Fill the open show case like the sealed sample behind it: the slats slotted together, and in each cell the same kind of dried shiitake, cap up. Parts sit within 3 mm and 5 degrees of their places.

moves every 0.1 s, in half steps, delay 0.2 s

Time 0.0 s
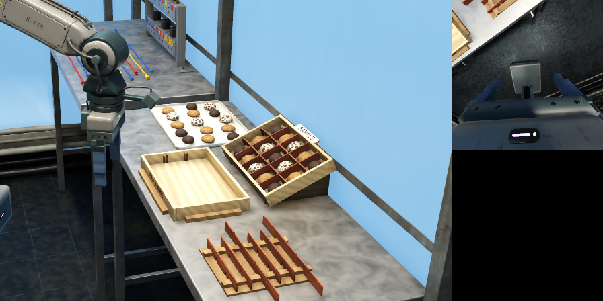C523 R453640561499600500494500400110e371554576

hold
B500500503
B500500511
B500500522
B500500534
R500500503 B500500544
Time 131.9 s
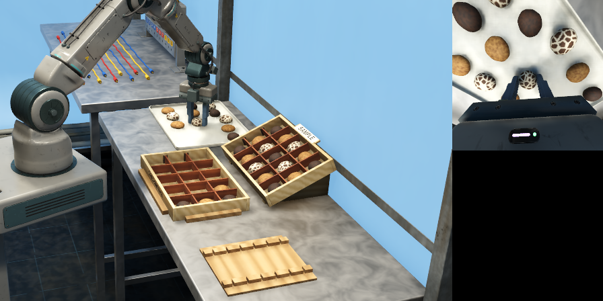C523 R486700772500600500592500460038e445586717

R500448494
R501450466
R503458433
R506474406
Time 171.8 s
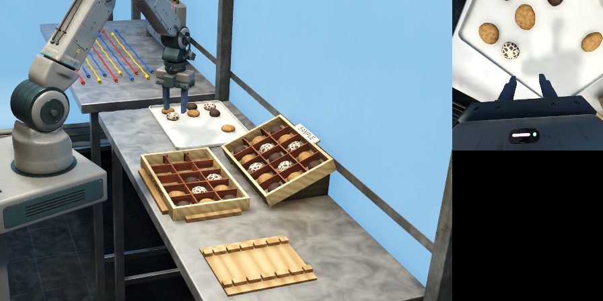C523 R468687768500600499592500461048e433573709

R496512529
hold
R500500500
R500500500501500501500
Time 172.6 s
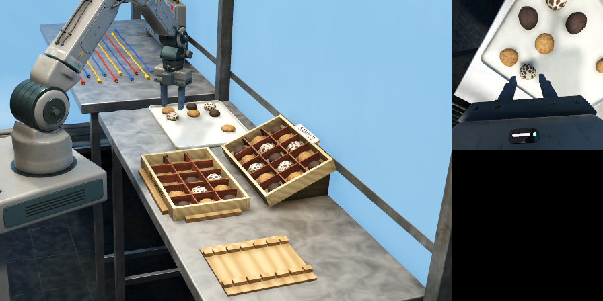C523 R466690781500600500592500461048e434579718

R501516501
R503530503
R503540503
R503536500
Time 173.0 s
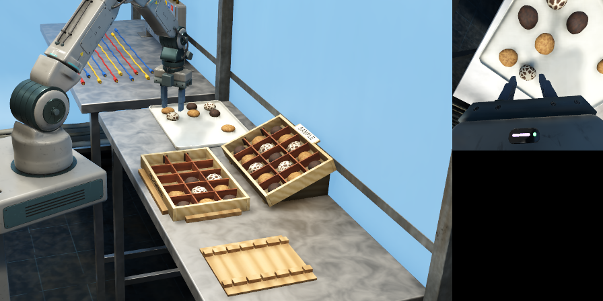C523 R466692781500600500592500461048e435579718

R501528499
R500516500
hold
hold
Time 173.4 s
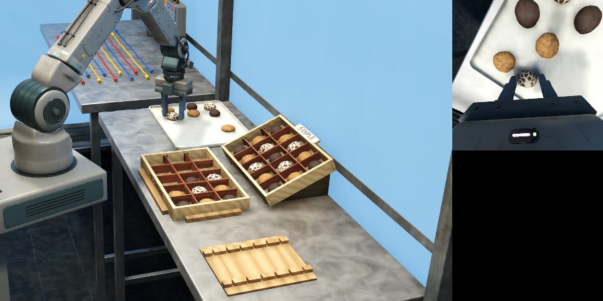C523 R466699781500600500592500461048e437583721

R501500499500500500497
R501500499500500500496
R500500500500502500497
hold
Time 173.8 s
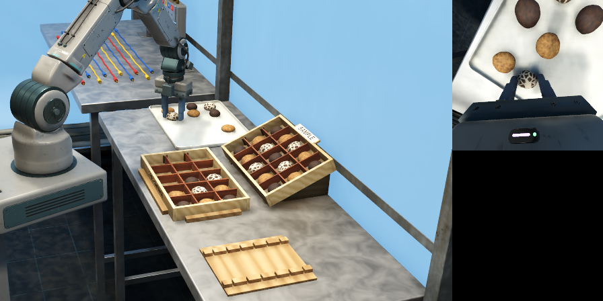C523 R466700781500600500592500461044e437583721

R500500500500500500497
hold
hold
R500500500500500500497
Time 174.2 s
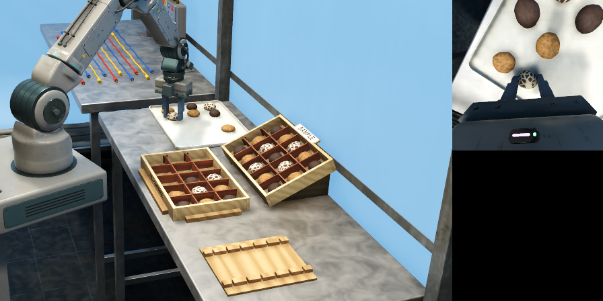C523 R466700781500600500592500460040e437583721

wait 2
R500486500
R500470500
R500454500
R500448494
R502450464
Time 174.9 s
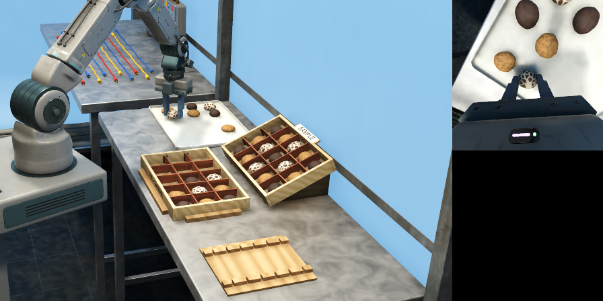C523 R466697782500600500592500460038e436582720

R503458430
R507474405
R507492393
R505502389
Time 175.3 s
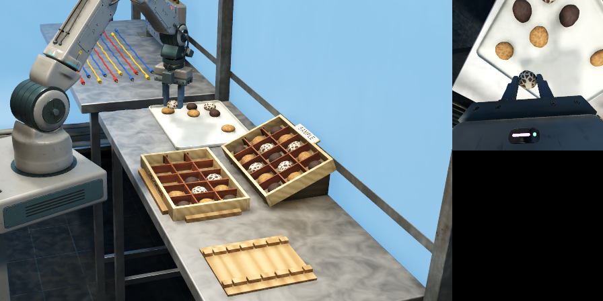C523 R466687774500600500592500460038e433575712

R506502388
R506500388
R509500388
R506500388
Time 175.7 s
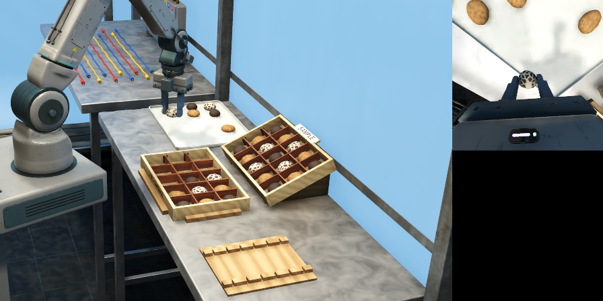C523 R468686752500600501592500460038e431566699

R506500388499498499500
R506500388
R508502386
R508502386
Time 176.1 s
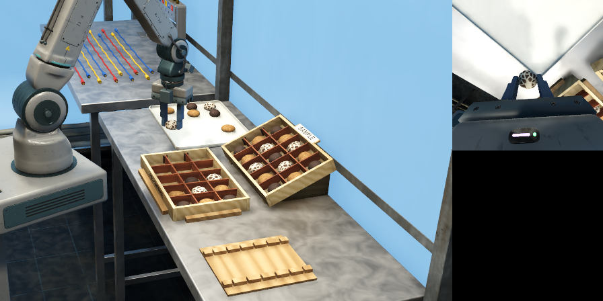C523 R469686728500600501592500461038e427561687

R509500388
R506500388
R506500388
R508502386
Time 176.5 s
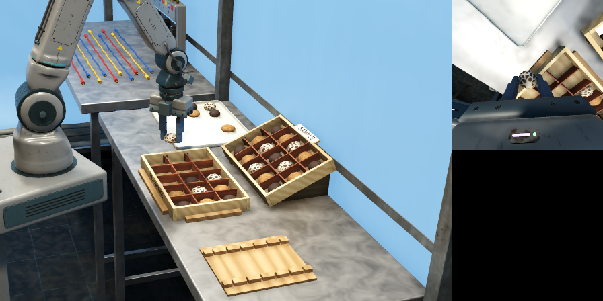C523 R471686704500600501592500461038e424558677

R508502386
R506504388
R507508393
R505518413497500500500
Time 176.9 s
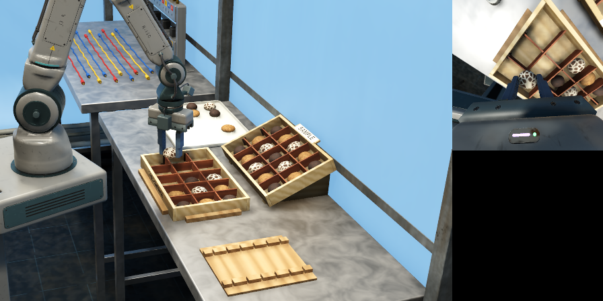C523 R472686681500600501592500461038e422556669

R504524439
R503516470
R501506490
hold
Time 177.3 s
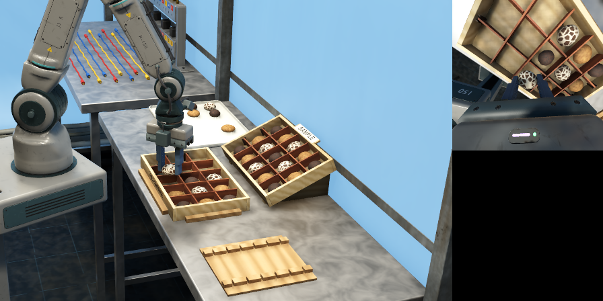C523 R473690662500600500592500461038e425557663

hold
hold
hold
hold
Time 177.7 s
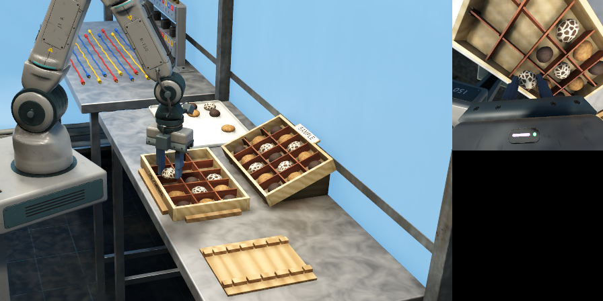C523 R473690661500600500592500461038e426558663

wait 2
R499502501
R499506501
R499510501
R499512501
R499512501
R500512500
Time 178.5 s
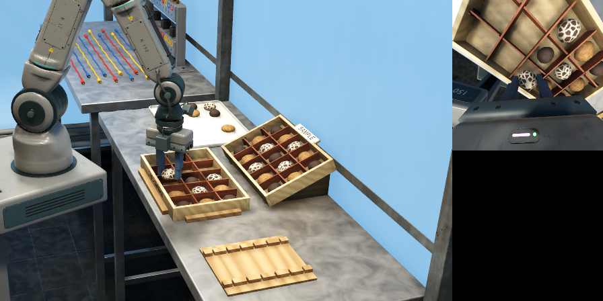C523 R473691661500600500592500461038e427558663

R500512500
R500512500
R500510500
R501510499
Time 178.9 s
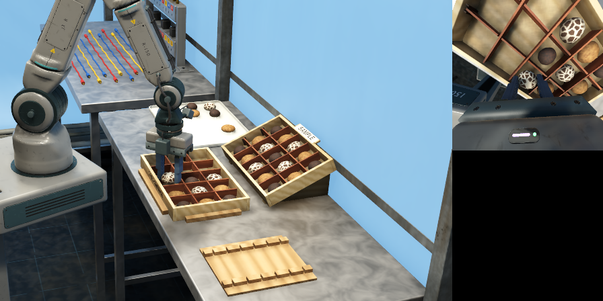C523 R473694662500600500592500461038e429559663

R503512500
R503512500
R500512500
R500512500
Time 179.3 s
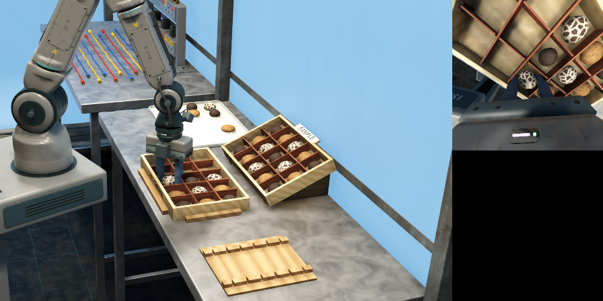C523 R473697662500600500592500461038e432560663

R500510500
hold
R500500500
hold
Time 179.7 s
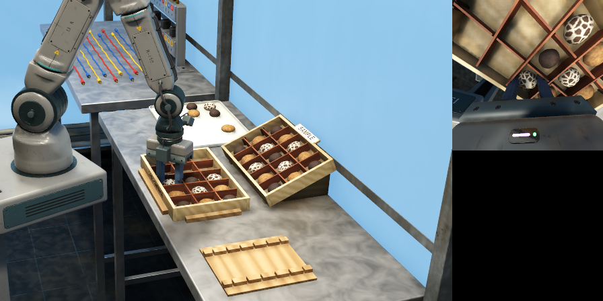C523 R473699662500600500592500461038e434561663

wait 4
R500500500500500500504
hold
hold
hold
R500482500
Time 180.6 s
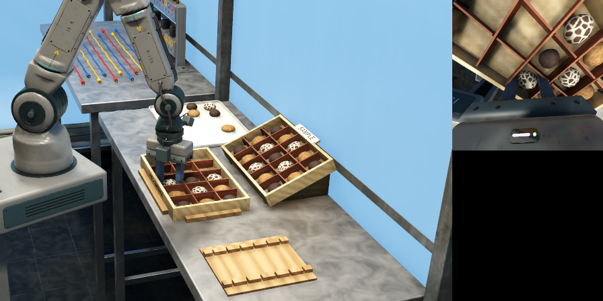C523 R473699662500600500592500461042e434561663

R500464500
R500446500
R502440504
R512444532
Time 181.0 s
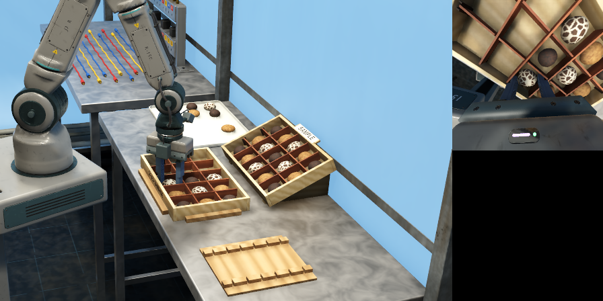C523 R473695662500600500592500461042e430560663

R522456565
R532478590
R537496600501500501507
R539506604
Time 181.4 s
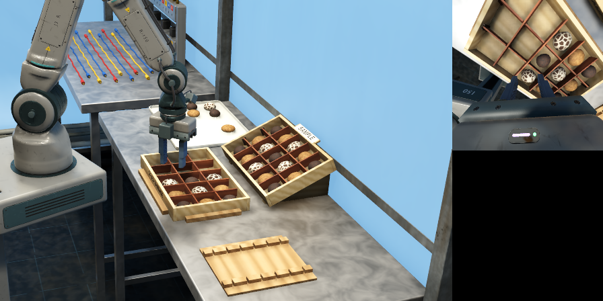C523 R476684668500600500592500461042e421556665

R539506607
R539504607
R539504607
R537506606
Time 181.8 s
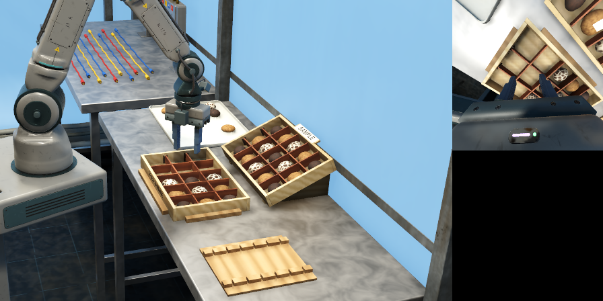C523 R484684689499600500592500461049e428559672

R537506606
R539504604
R539504604
R539504604501502499500
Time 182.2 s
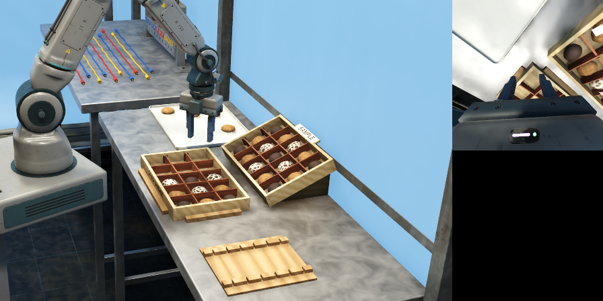C523 R492685712500600500592500461049e437564682

R537504606
R537504606
R539506604
R537508603
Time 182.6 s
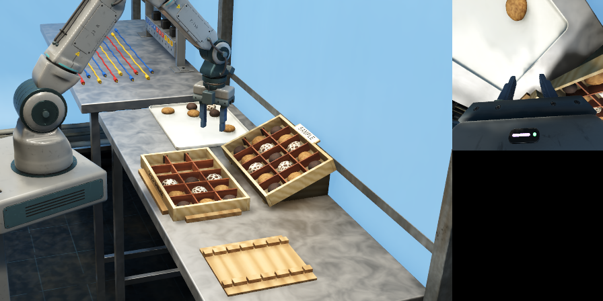C523 R500686734500600500592500460049e445572693

R535510599
R530516580
R522518557
R512512529
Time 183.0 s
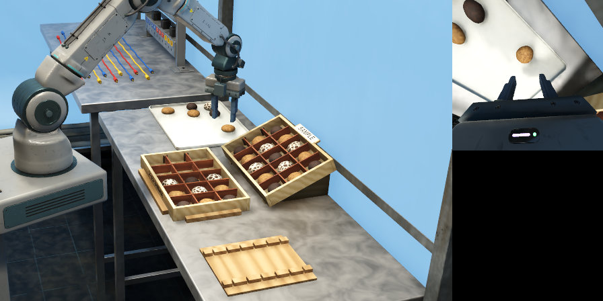C523 R507688756500600500592500460049e451583706

hold
R500500500
hold
hold
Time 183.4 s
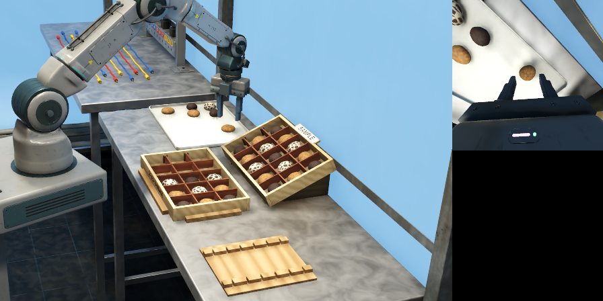C523 R510690764500600500592500460049e454589711

hold
hold
R500516500
R499530499
R499540499
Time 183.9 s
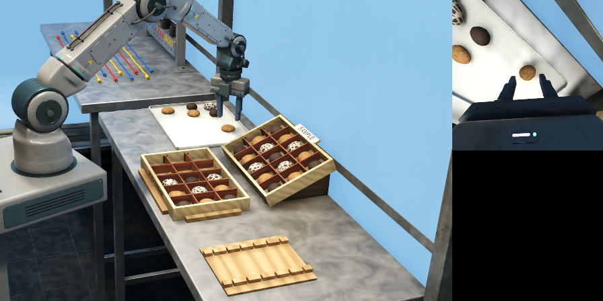C523 R510690764500600500592500460049e454589710

R499538499
R500528500
R500516500
hold
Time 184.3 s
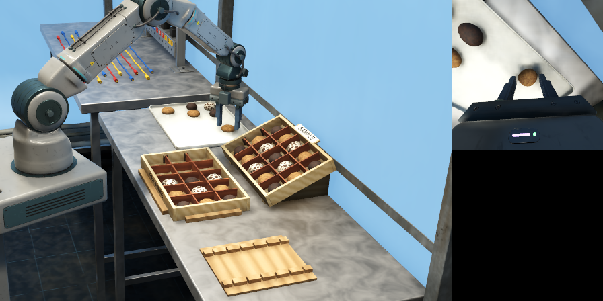C523 R510698763500600500592500460049e456592712

hold
R500500500500500500497
R500500500500500500496
R500500500500500500497
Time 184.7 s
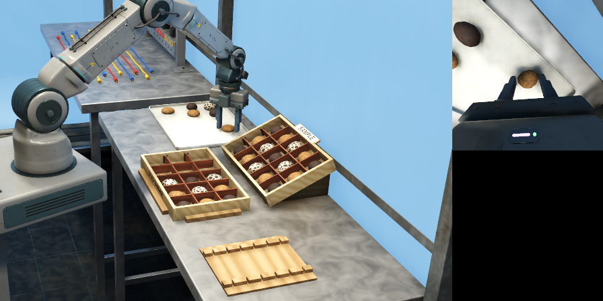C523 R510700763500600500592500460048e456593712

hold
R500500500500500500497
hold
hold
R500500500500500500497
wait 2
R500486500
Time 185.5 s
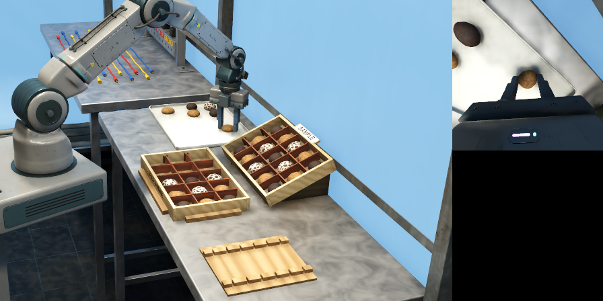C523 R510700763500600500592500460040e456593712

R500470500
R501454499
R500446494
R496440475
R490442448
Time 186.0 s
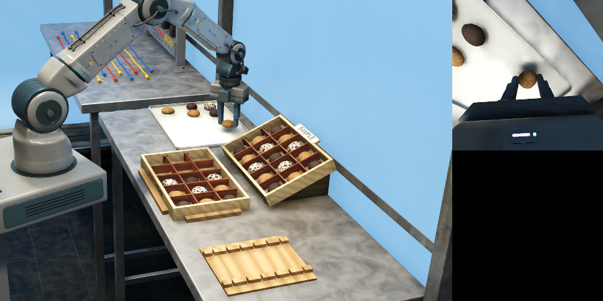C523 R510694763500600500592500460039e455591711

R486462420
R482486403
R480500393
R481500392
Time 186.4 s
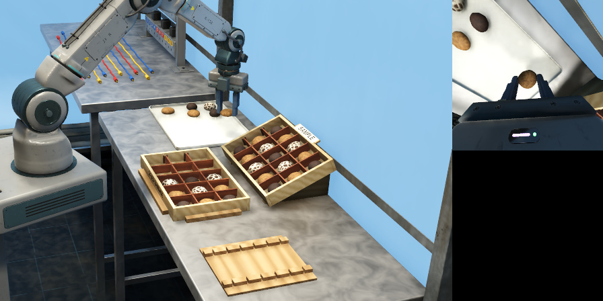C523 R508683754500600500592500460039e450581703

R480500393
R480502393
R480502393
R481502392499498501500
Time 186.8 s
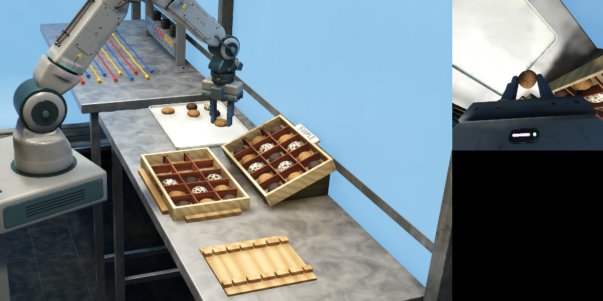C523 R504683731500600500592500460039e446572691

R481502392
R480502393
R481508398
R482518403
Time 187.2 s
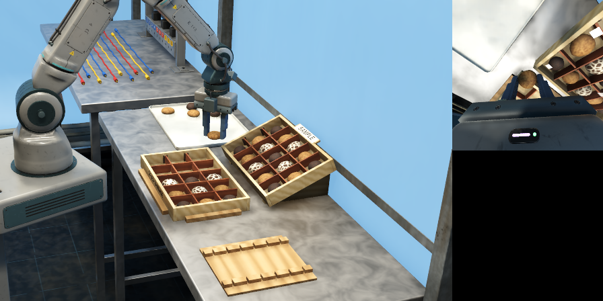C523 R500684709500600500592500461039e441566681

R487530424
R492534452
R496524478
hold
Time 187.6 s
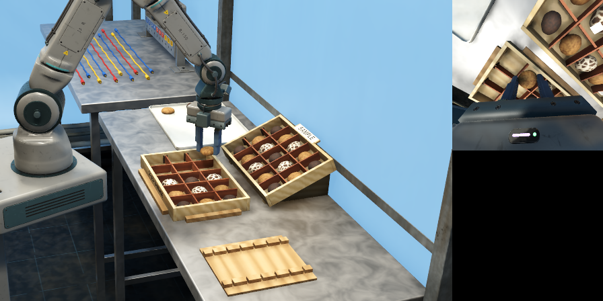C523 R496687689500600500592500461039e439564673

hold
hold
hold
hold
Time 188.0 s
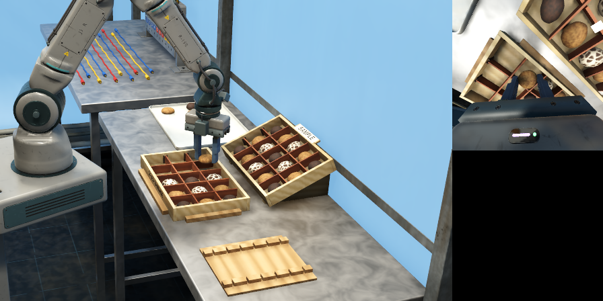C523 R496690686500600500592500461039e440565672

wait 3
R500502500500500500497
R501508499
R503510497
R503512497
R501510499
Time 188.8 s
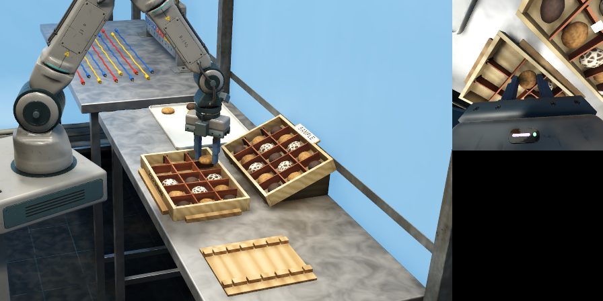C523 R496691686500600500592500461039e441565672

R500510500
R500512500
R500512500
R500512500
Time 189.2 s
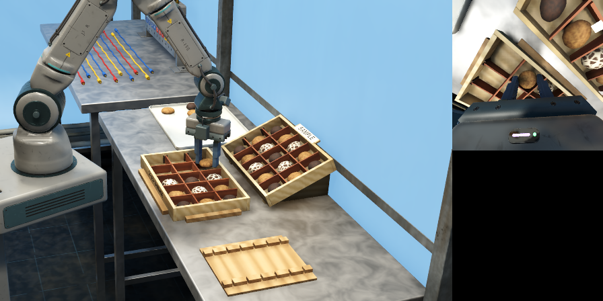C523 R496693686500600500592500461039e443566672

R499510501
R499510501
R500510500
R500512500
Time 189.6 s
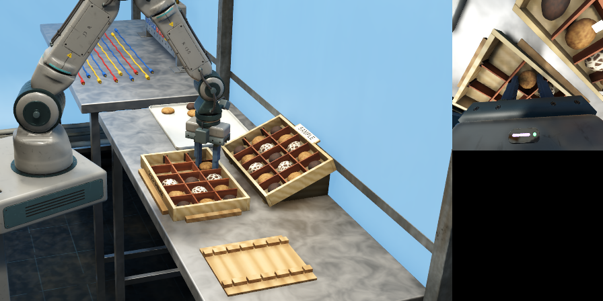C523 R496696686500600500592500461039e444567672

R500512500
R500510500
hold
hold
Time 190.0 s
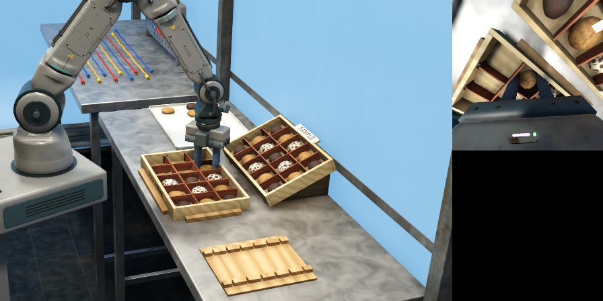C523 R496698686500600500592500461039e446568673

hold
R500500500500500500504
hold
hold
hold
